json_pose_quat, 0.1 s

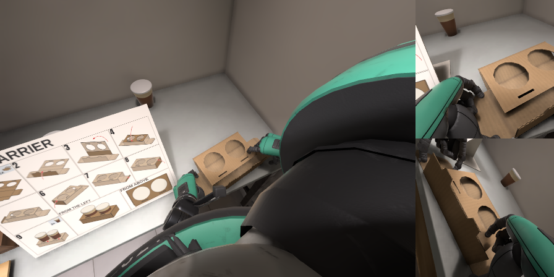R 197 -382 35, 20 -8 -98, 86 49 14, 47, tips 15 4 123, 15 89 124, 6 44 75, -10 40 66, -21 39 59. L 234 -152 15, -7 -44 -89, -99 13 1, 47, tips 14 -5 123, 15 -91 124, 6 -43 75, -10 -40 66, -21 -39 60. Base. Head -36 54. Camera 77 -42 593, 44 -35 -83, -59 -81 3
{"right": {"position": [0.197, -0.382, 0.035], "rotation": [0.108, 0.507, 0.855, 0.017], "gripper": 0.047, "thumb": [0.015, 0.004, 0.123], "index": [0.015, 0.089, 0.124], "middle": [0.006, 0.044, 0.075], "ring": [-0.010, 0.040, 0.066], "little": [-0.021, 0.039, 0.059]}, "left": {"position": [0.234, -0.152, 0.015], "rotation": [0.178, 0.644, -0.730, 0.148], "gripper": 0.047, "thumb": [0.014, -0.005, 0.123], "index": [0.015, -0.091, 0.124], "middle": [0.006, -0.043, 0.075], "ring": [-0.010, -0.040, 0.066], "little": [-0.021, -0.039, 0.060]}, "base": [0.000, 0.000, 0.000], "head": [-0.628, 0.943]}

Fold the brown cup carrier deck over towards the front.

{"right": {"position": [0.197, -0.383, 0.033], "rotation": [0.096, 0.508, 0.856, 0.010], "gripper": 0.046, "index": [0.015, 0.087, 0.124], "middle": [0.006, 0.044, 0.074], "ring": [-0.010, 0.040, 0.065]}, "left": {"position": [0.234, -0.152, 0.005], "rotation": [0.179, 0.645, -0.730, 0.138], "gripper": 0.054, "thumb": [0.013, -0.002, 0.123], "index": [0.013, -0.098, 0.123], "middle": [0.006, -0.044, 0.075]}}
